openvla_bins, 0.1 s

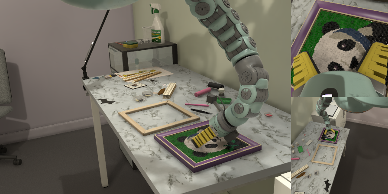R 191 129 1040, -54 52 66, 62 -29 73, 87. Camera 503, -7 -94 -33

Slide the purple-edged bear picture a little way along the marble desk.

128 129 128 127 128 128 254
